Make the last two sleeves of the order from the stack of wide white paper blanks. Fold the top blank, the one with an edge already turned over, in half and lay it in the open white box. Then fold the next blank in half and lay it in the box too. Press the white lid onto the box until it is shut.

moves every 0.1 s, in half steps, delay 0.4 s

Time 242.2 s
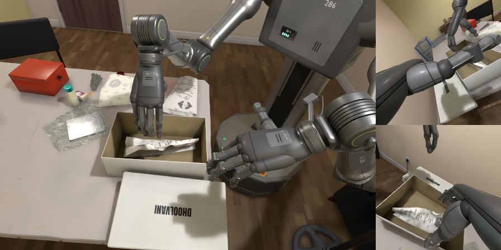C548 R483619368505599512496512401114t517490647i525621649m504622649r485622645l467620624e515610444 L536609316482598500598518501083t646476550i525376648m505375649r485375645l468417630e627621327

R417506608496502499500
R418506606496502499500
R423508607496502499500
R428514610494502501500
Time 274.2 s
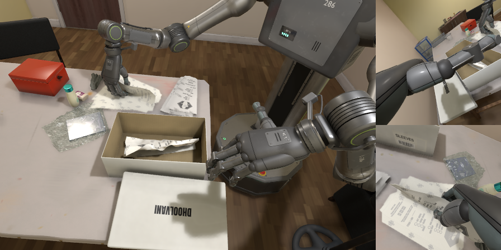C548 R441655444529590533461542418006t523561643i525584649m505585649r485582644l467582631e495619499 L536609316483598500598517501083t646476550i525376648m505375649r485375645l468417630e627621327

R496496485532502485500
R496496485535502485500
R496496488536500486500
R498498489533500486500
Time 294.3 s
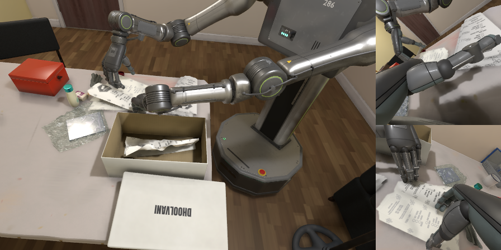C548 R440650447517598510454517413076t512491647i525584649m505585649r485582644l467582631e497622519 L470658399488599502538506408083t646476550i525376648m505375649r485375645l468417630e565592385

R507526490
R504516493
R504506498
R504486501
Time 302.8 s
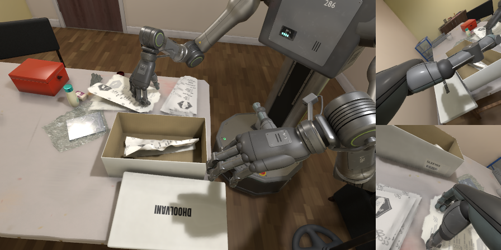C548 R469656429513598513455517413076t512491647i525584649m505585649r485582644l467582631e515641503 L536609316482598500598518501083t646476550i525376648m505375649r485375645l468417630e627621327

R501484506
R499470509500500500500
R486466517503498507500
R468472526507498512500
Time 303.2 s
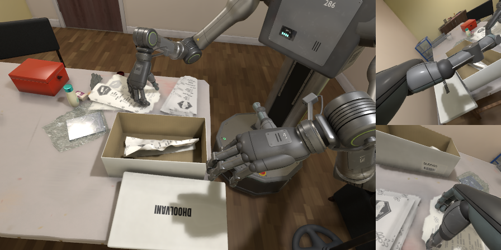C548 R468656429524597507455517413076t512491647i525584649m505585649r485582644l467582631e512639507 L536609316482598500598518501083t646476550i525376648m505375649r485375645l468417630e627621327

R450484531509496518500
R443494531511496519500
R454506525509498516500
R470514516505498511500
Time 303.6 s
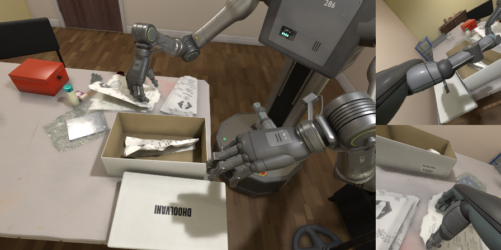C548 R466652431523597507455517412076t512491647i525584649m505585649r485582644l467582631e510637508 L536609316482598500598518501083t646476550i525376648m505375649r485375645l468417630e627621327

R485522504
R492524497
R496520495498502496500
R497514498493504488500
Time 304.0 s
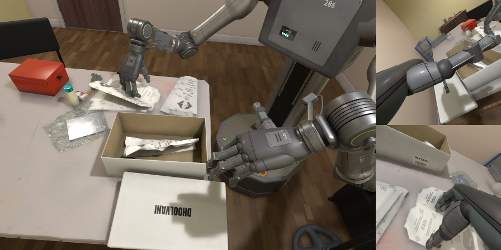C548 R457652436513598513455518413076t512491647i525584649m505585649r485582644l467582631e506634510 L536609316482598500598518501083t646476550i525376648m505375649r485375645l468417630e627621327

R493504503491504482500
R492498504489504478500
R495496504491504484500
R501496503494502491500
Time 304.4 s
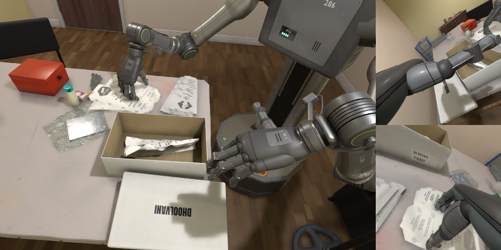C548 R455656436513598513455518413076t512491647i525584649m505585649r485582644l467582631e507635510 L536609316482598500598518501083t646476550i525376648m505375649r485375645l468417630e627621327

R502484504
R500470510500500500500
R485466519503500507500
R468470526507498512500
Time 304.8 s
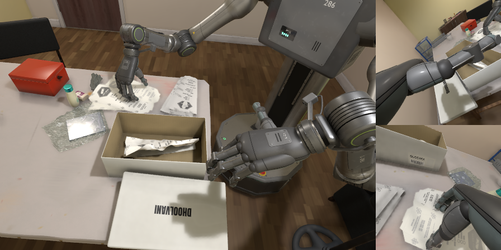C548 R454656436524597507455518413076t512491647i525584649m505585649r485582644l467582631e505632512 L536609316482598500598518501083t646476550i525376648m505375649r485375645l468417630e627621327

R450484531509496518500
R444494532511496519500
R454506525509496516500
R469514513505498511500
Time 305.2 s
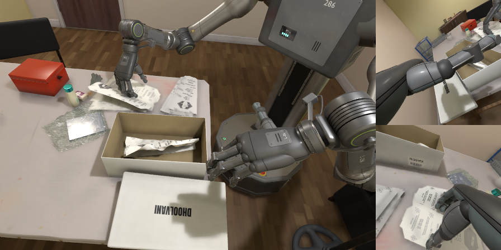C548 R453652438523597507454517413076t512491647i525584649m505585649r485582644l467582631e503630514 L536609316482598500598518501083t646476550i525376648m505375649r485375645l468417630e627621327

R485522504
R494524498
R497520498498500496500
R497512498495502489500
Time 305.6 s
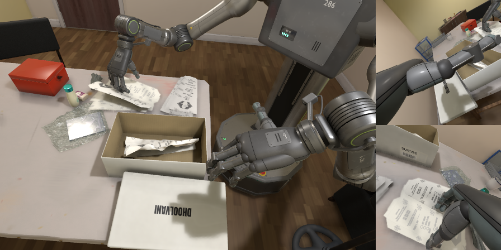C548 R443652443513598513455518413076t512491647i525584649m505585649r485582644l467582631e500627515 L536609316482598500598518501083t646476550i525376648m505375649r485375645l468417630e627621327

R494504501491504482500
R493498503489506478500
R495496504490504483500
R499494502
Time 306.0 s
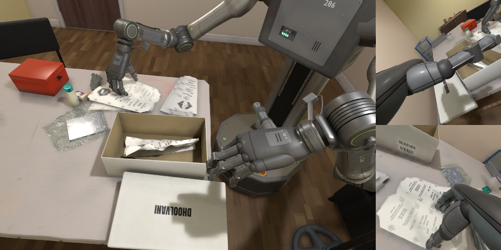C548 R442656443513598513455517412076t512491647i525584649m505585649r485582644l467582631e501628514 L536609316482598500598518501083t646476550i525376648m505375649r485375645l468417630e627621327

R502482504
R498468511502500501500
R481464521505498511500
R461474529511496519500
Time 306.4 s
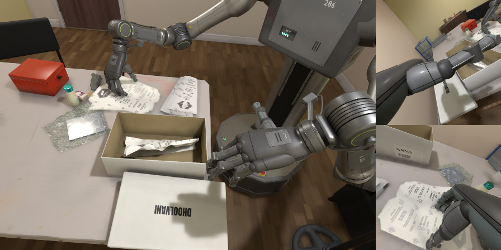C548 R441656443524597507455517412076t512491647i525584649m505585649r485582644l467582631e499625515 L536609316482598500598518501083t646476550i525376648m505375649r485375645l468417630e627621327

R454492529511496522500
R458506522509496518500
R473516511507498512500
R487522501
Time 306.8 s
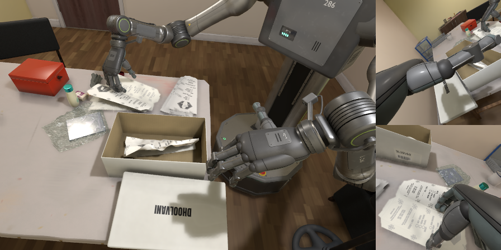C548 R439652446522597508455517413076t512491647i525584649m505585649r485582644l467582631e497623516 L536609316482598500598518501083t646476550i525376648m505375649r485375645l468417630e627621327

R495522497498500499500
R495516497494502491500
R493508500490504483500
R493500503489506478500
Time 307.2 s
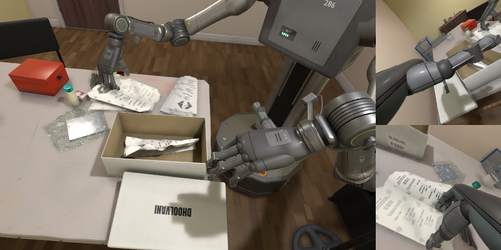C548 R432653449512598514455518413076t512491647i525584649m505585649r485582644l467582631e496621517 L536609316482598500598518501083t646476550i525376648m505375649r485375645l468417630e627621327

R498498503491504482500
R501494503
R501482506
R499468509
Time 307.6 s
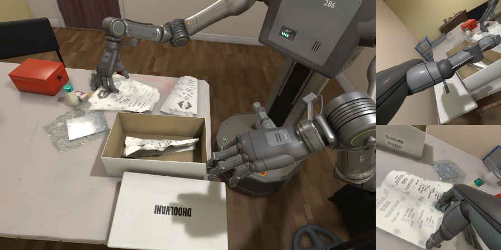C548 R430656449518598510455517413076t512491647i525584649m505585649r485582644l467582631e496621515 L536609316482598500598518501083t646476550i525376648m505375649r485375645l468417630e627621327

R486464517505498511500
R473474523510496521500
R468492522511496522500
R473506515509496518500
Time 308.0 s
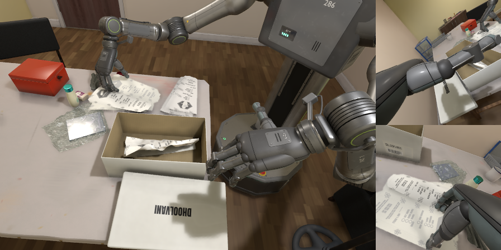C548 R430655449525597506455517413076t512491647i525584649m505585649r485582644l467582631e494618515 L536609316482598500598518501083t646476550i525376648m505375649r485375645l468417630e627621327

R482518505507498512500
R491522499
R495522497499500497500
R497516498495502489500
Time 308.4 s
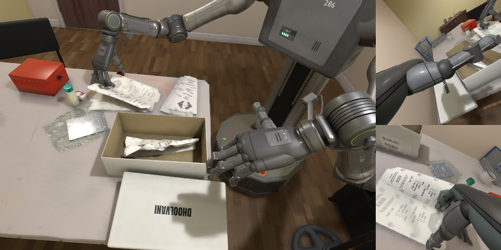C548 R425652453515598512455517413076t512491647i525584649m505585649r485582644l467582631e493616517 L536609316482598500598518501083t646476550i525376648m505375649r485375645l468417630e627621327

R496506499491504482500
R494500501489506478500
R496496502490504483500
R501494503
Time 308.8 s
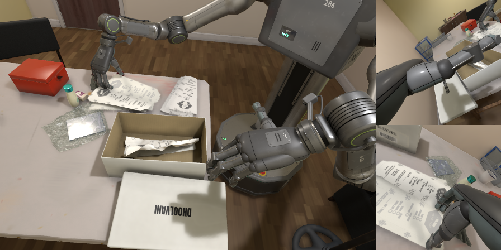C548 R423656453513598513455518413076t512491647i525584649m505585649r485582644l467582631e493617515 L536609316482598500598518501083t646476550i525376648m505375649r485375645l468417630e627621327

R503482507
R503470507
R503472507500500500500
hold
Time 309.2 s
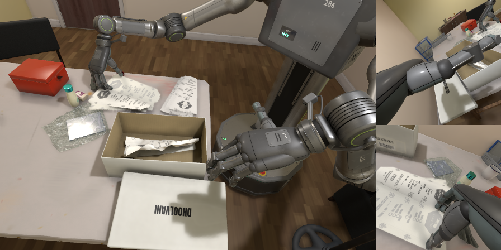C548 R422656453524597507455518413076t512491647i525584649m505584648r485582644l467582631e491613513 L536609316482598500598518501083t646476550i525376648m505375649r485375645l468417630e627621327

hold
R503496499
hold
hold
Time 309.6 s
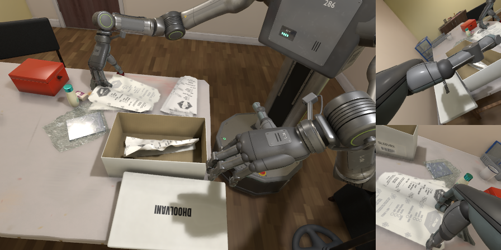C548 R422653454524597506455517413076t512491647i525584649m505585649r485582644l467582631e490612515 L536609316482598500598518501083t646476550i525376648m505375649r485375645l468417630e627621327

hold
hold
R503496499
hold
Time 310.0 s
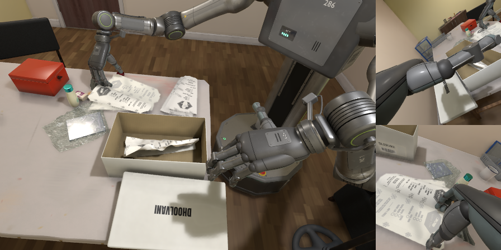C548 R422652454525597506455517413076t512491647i525584649m505585649r485582644l467582631e490612515 L536609316482598500598518501083t646476550i525376648m505375649r485375645l468417630e627621327

hold
R510472500502500504500
R519450501504498508500
R529430493507498512500
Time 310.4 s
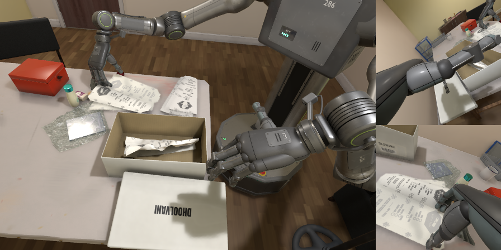C548 R422652454525597506455517413076t512491647i525584649m505585649r485582644l467582631e490612515 L536609316482598500598518501083t646476550i525376648m505375649r485375645l468417630e627621327

R538426483509498511500
R545432463513498506500
R548442443516498501500
R550448430517498500500
